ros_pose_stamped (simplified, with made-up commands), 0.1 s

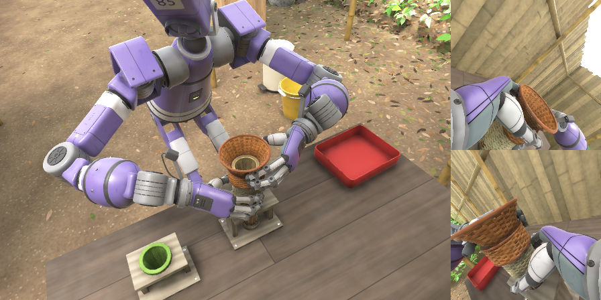R 541 -129 949, -15 87 -47, 98 17 0, 78, tips 15 0 125, 21 92 125, 4 93 126, -12 94 122. L 544 -113 1040, -46 -87 -18, -88 47 0, 91, tips 15 6 124, 21 -99 126, 4 -100 125, -12 -101 122. Base. Camera 928 -364 1537, -63 32 -71, 54 83 -10
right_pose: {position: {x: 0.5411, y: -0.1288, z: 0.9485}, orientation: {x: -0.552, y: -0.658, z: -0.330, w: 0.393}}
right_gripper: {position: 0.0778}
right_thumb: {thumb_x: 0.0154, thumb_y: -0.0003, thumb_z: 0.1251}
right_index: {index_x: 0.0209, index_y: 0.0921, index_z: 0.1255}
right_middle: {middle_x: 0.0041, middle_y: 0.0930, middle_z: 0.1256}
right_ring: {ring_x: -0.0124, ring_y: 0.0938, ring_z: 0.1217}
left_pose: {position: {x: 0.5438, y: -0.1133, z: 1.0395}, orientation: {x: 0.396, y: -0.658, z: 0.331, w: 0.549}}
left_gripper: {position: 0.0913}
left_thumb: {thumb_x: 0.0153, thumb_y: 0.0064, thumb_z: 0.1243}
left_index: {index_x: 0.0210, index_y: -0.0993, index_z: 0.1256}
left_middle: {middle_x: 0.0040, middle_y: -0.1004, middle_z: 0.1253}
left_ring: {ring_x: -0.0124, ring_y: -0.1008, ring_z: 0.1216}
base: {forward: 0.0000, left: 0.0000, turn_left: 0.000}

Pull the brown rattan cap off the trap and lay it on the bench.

right_pose: {position: {x: 0.5394, y: -0.1238, z: 0.9463}, orientation: {x: -0.552, y: -0.658, z: -0.330, w: 0.393}}
right_gripper: {position: 0.0535}
right_thumb: {thumb_x: 0.0154, thumb_y: 0.0087, thumb_z: 0.1245}
right_index: {index_x: 0.0209, index_y: 0.0816, index_z: 0.1255}
right_middle: {middle_x: 0.0041, middle_y: 0.0816, middle_z: 0.1256}
right_ring: {ring_x: -0.0124, ring_y: 0.0822, ring_z: 0.1217}
left_pose: {position: {x: 0.5415, y: -0.1192, z: 1.0388}, orientation: {x: 0.396, y: -0.658, z: 0.331, w: 0.549}}
left_gripper: {position: 0.0704}
left_thumb: {thumb_x: 0.0153, thumb_y: -0.0055, thumb_z: 0.1242}
left_index: {index_x: 0.0210, index_y: -0.0880, index_z: 0.1254}
left_middle: {middle_x: 0.0040, middle_y: -0.0884, middle_z: 0.1253}
left_ring: {ring_x: -0.0125, ring_y: -0.0887, ring_z: 0.1216}
